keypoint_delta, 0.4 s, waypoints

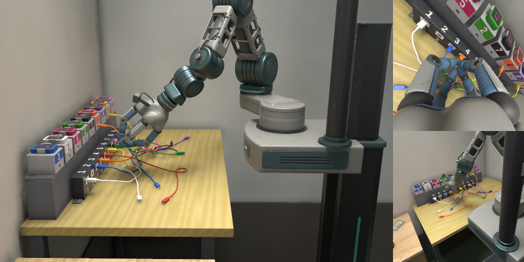R -216 361 1188, -74 67 3, 5 1 100, 6, tips 0 -19 157, 11 0 158, 0 6 158, -13 0 155. Base. Camera 479, 0 27 96, 100 0 0

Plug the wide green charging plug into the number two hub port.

R473532481513498449500499436t500524486i465500474m500466473r527500481 B500500500
